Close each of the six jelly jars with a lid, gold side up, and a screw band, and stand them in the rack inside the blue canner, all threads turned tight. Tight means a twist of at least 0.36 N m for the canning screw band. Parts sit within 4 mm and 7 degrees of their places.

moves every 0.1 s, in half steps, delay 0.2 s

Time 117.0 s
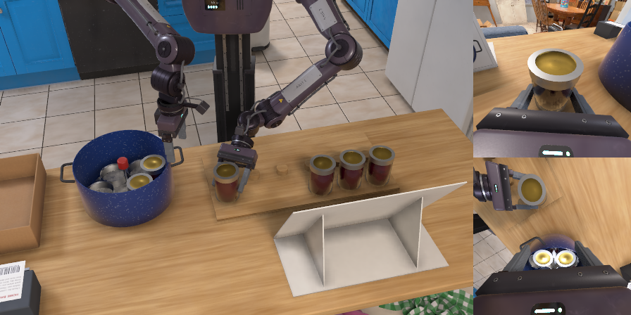C541 R456727520499600500487500401090e419634583 L484769523467546417407500537071e573693588

R576512516500432500500 L498498504498502501500
R554512511500450497500 L500498503
R536510507500466497500
R519506508500480500500
R509502505500490500500
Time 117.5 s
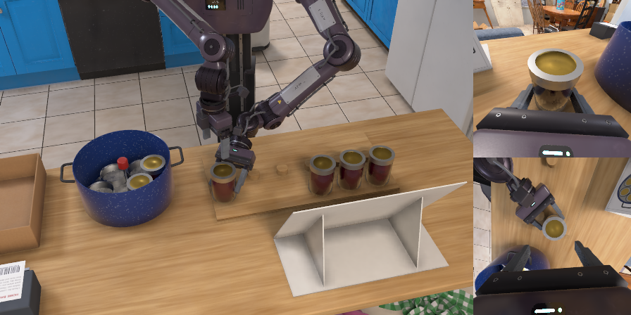C541 R480730524500600500555500417090e437633582 L483769523465544417408500539071e571694587

R502500503499496498500
hold
hold
R498498504500500500500
R500500503
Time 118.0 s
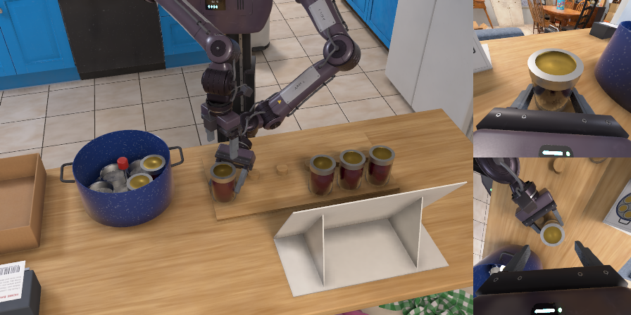C541 R483731524500600500564500423090e439633582 L483769523465544417408500539071e571694587

R498508501
R497524502
R497548502
R497568502
R497576502
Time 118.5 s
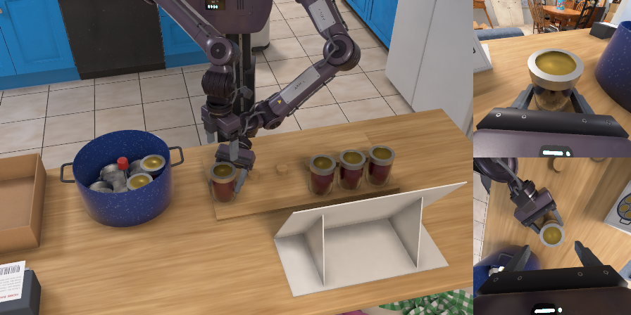C541 R483734524500600500564500423090e440635582 L483769523465544417408500539071e571694587

R498572504
R498552504
R498532504500500500477
R498514504
hold
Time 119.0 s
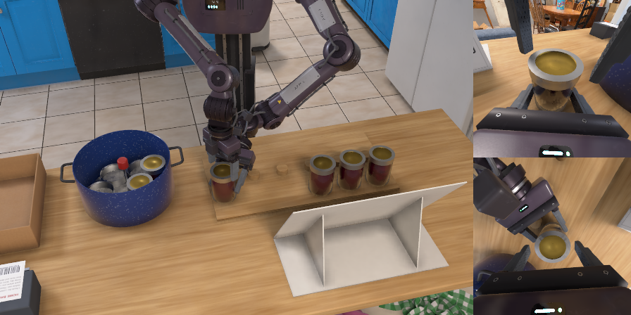C541 R483752524500600500564500423090e442647580 L483769523465545417408500539071e571694587

hold
hold
hold
R497498502500502500500
R497498502500510500500
R497498502498522501500
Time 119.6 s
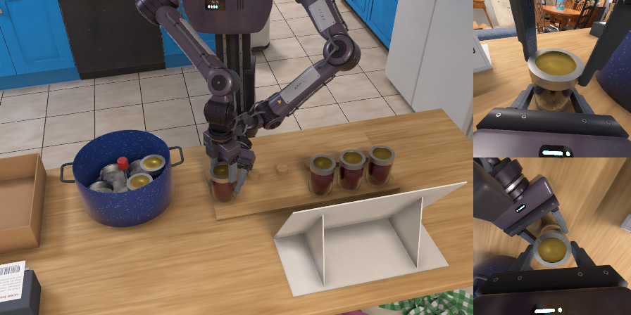C541 R483754524500600500564500423073e443648580 L483769523465545417408500539071e571694587

R498498504497540500500
R497498502499560498500e490530497
R497498502500582500500
R497498502500596500500
R498498504499602498500
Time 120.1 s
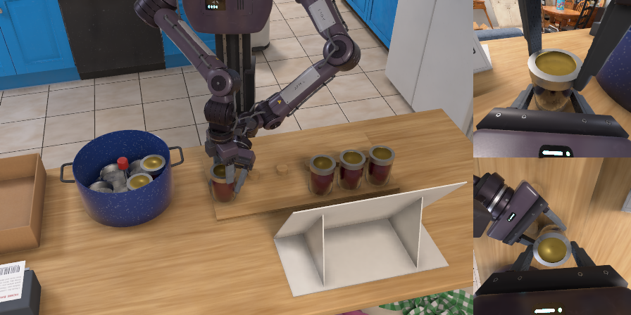C541 R483754524500600500538500408073e442651579 L483769523465544417408500539071e571694587

R497498505499606498500
R497498505500606500500
R497498505500608500500
R499498506500608500500
R499498506500606500500
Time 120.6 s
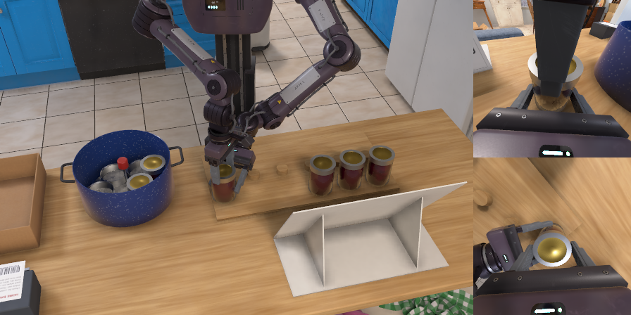C541 R483755524500600500446500416073e439658579 L482769523465544417408500539071e572694587

R499498506500606500500e511508504
R498498507502606499500e510496503
R499498506502606499500
R499498506500606500500e510506503
R499498506500606500500e510500503
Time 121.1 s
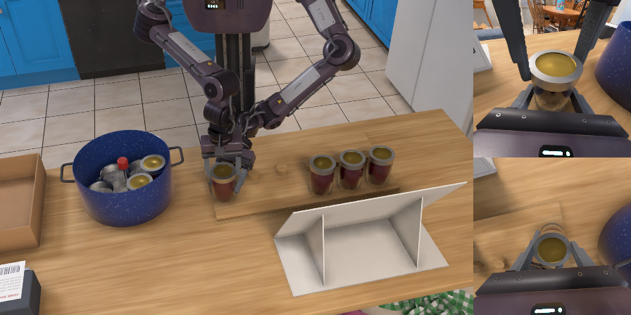C541 R483755524500600500400500502073e438662579 L483769523465544418408500539071e571693587

R499498506500606500500e511502501
R499498506500606500500e511502501
R501498507500606500500e511500501
R501498504502606499500e514502502
R501498504502602499500
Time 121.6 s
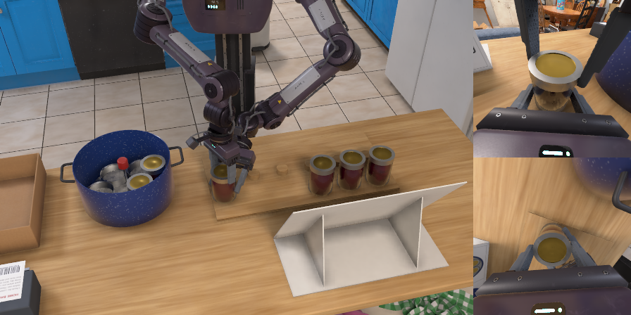C541 R483755524499600499449500586073e438662579 L483769523465544417408500539071e572694587

R498498504500590500500e508508501
R495498504497576500500e500498500
R495498504500554500500
R498500504499532498500
R498498504500520500500
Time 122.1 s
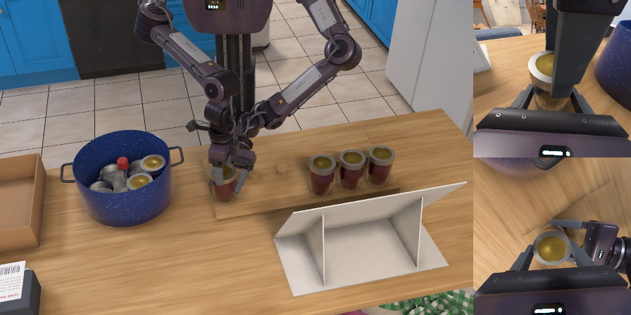C541 R483755524499600500532500595073e439662579 L483769523464545418408500540071e572693587

hold
hold
hold
R497498505500506500490 L500500500500494500519
hold
hold
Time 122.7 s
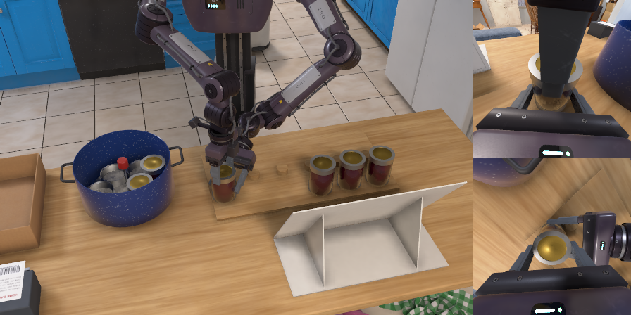C541 R483755524500600500544500590073e439663579 L482769523463545418409500541071e572693587

hold
hold
L498498504
R498492504500496500500 L500494510
R498482504500490500500 L505490519
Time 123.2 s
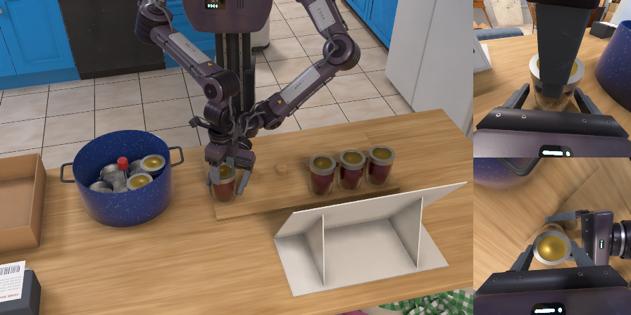C541 R483755524500600500546500589073e439663579 L483769523465545418408500539090e571693587

R497460502499480498500e496470495 L515480534
R495434504499468498500e492444499 L523470555
R492404503498454501500e493422501 L536468561500496500490
R491384505498442501500e498412507 L553474547503490500500
R474384500500436500500e492416512 L576486532506482498500
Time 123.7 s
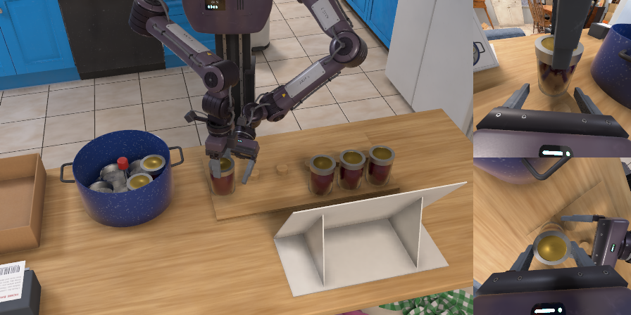C541 R483745524500600500528500596073e436656578 L487764532465545418408500539090e576691588

R452392494500432500500e481418518 L600494520509474498500
R423412490500436500500e468424520 L615498513509470498500e554478529
R395440486500444500500e451444521 L620498512506468498500
R378466484500452500500e443472515 L620498512503466498500e552492546
R372486484500460500500e445490511 L621498514502466499500e551498554
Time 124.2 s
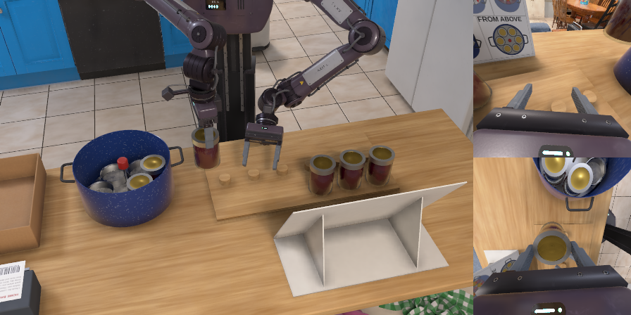C541 R470718522500600500468500595073e430632583 L513762538484551415402499518080e590686595

R372496484500464500500e452496510 L618496514502466499500
R374496482498466501500e456502509 L611496512499468498500
R374496482498466501500e462510507 L590496510496476498500
R371498482500466500500e470516504 L563498509496482498500
R378498484500466500500e478524497 L536498507499488498500
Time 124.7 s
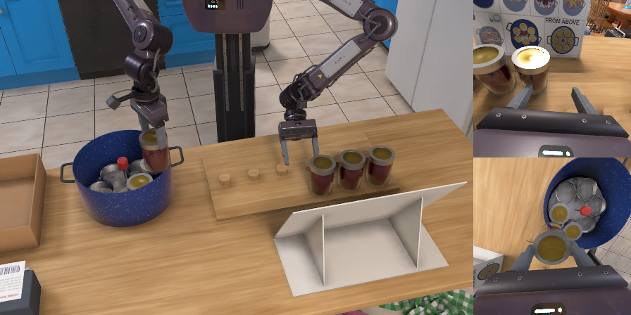C541 R436716516500600500436500577073e413627587 L544761541510552415401499488080e602683607

R390498487498470501500e487528493 L519496505499494498500
R413500490498476501500e499520493 L510496503
R441504496500484500500e505520491 L502498503
R469504499498490501500e507520489 L501498504
R488506502e507522489 L501500504500498500500
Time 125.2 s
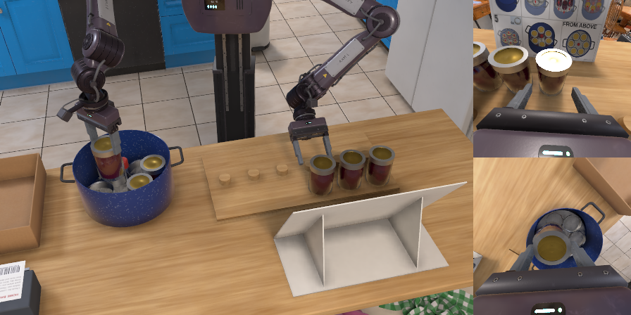C541 R406717511500600500417500556073e406632588 L552761542517551416402500480080e605681610

R498504504e510518490
R499500506e509510493
Re511504494
hold
R502496506500500500500
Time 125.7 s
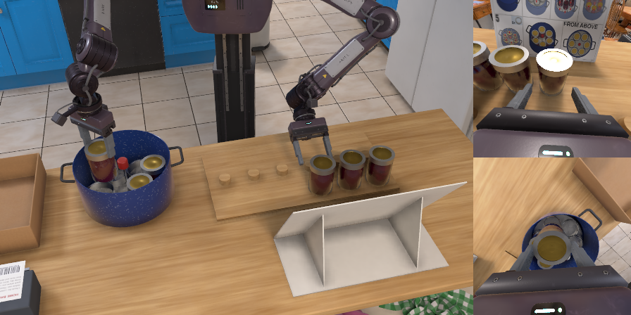C541 R404719511500600500416500554073e405635587 L552761542518551416402500480080e604682609

hold
R501502504 L498500501
R499512506 L500502497498500501500
R501534507 L503506490497500500500
R500560510 L505512481497502500500
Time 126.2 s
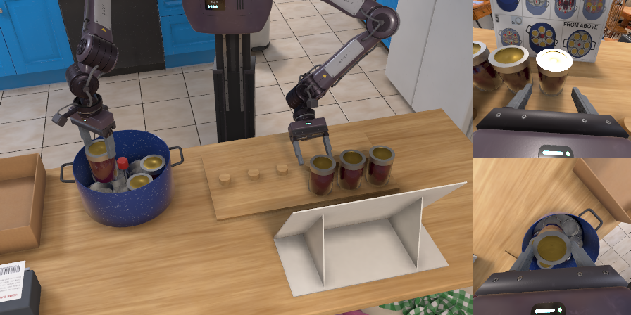C541 R404720511500600500416500554073e405635587 L552761541518551416402500480080e604682609

R500582510e497560487 L505518473496502501500
R502594506e502580483 L508520468494500499500
R499590506e514574486 L505520468494500499500
R499574506e517560486 L505516471496500498500
R501556504 L505512481496500498500
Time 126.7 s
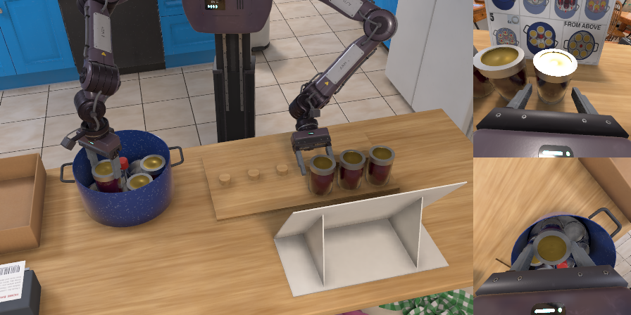C541 R404741512500600500416500554073e403647585 L554766534517547414402499480080e603683608

R502542506 L503506488
R501530507 L502504493
R501514507 L500500497
R501506507500500500510 L500500500500500500475
R499500506500500500505
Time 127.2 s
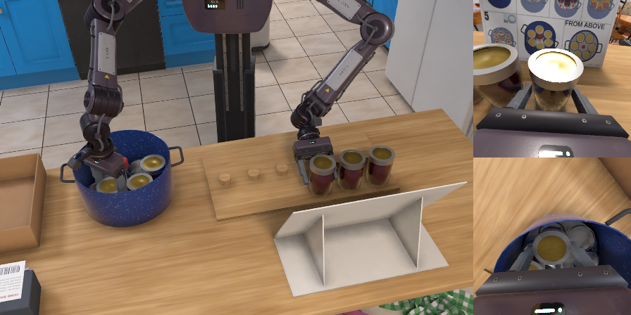C541 R404755512500600500416500554073e405658583 L555769529518545413402500480080e600685606

R499500506
hold
hold
hold
R502492506 L491496502
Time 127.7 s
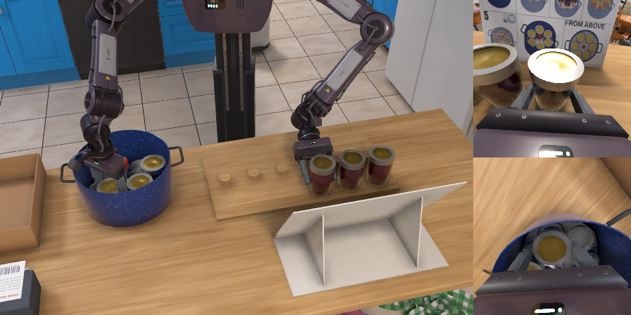C541 R404756511500600500416500554078e406659583 L555769528518545413402500480071e600686606

R502482506 L480494501
R499460506 L456490499500504500500
R497434505 L431488496500510500500
R501414507499496498500 L404488495503520500500
R507404509500490500500 L384492495506528501500
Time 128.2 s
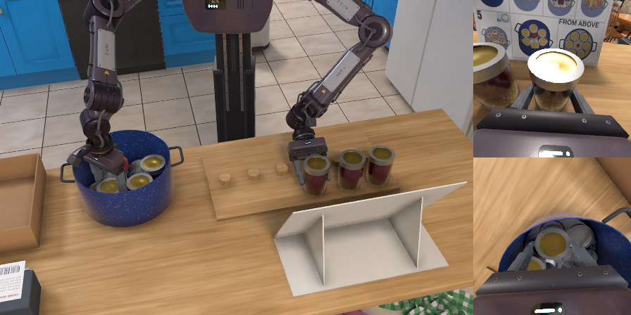C541 R405752511499600500416500554078e405656583 L551769528517546413402500481071e598687604

R523410513500474500512 L375492494504532502500
R550430514502450499500 L373494494501532502500e457512465
R575458517503426500500 L373494494500534500500e453512463
R593480518501406502500 L373494494498534501500e451514467
R605492519500394500500 L381494495497532502500e446516471
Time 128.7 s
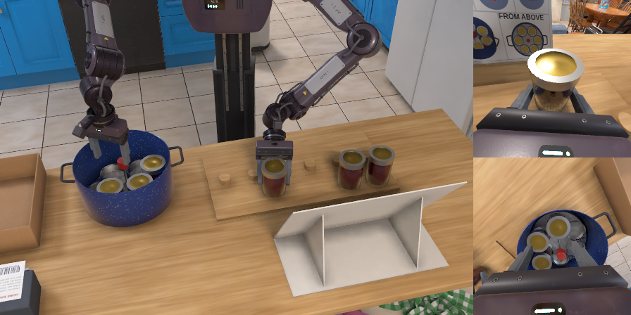C541 R412728513500600500404500528079e402642586 L516768525492549413400500509071e590690597

R609498521500390500500 L388496497494530502500e446514474
R608500524500388500500 L409498498494524502500e450512478
R607500522502388499500e556492487 L436502500494516502500
R609498521502388499500e557504485 L460502501496510501500
R610500520499388498500e563504486 L478502502498506501500
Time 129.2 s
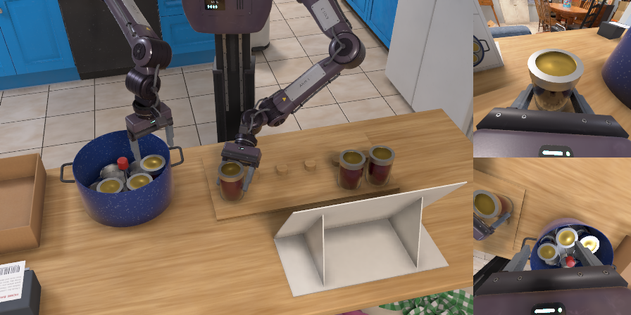C541 R438727517499600500420499440090e411633585 L488768523470547417406500534071e576693589

R609504521499390498500 L491498502
R606506521500394500500e575504492
R593510518500404500500e572512491
R576512516500418500500 L500496503498500501500
R556510512500438500500
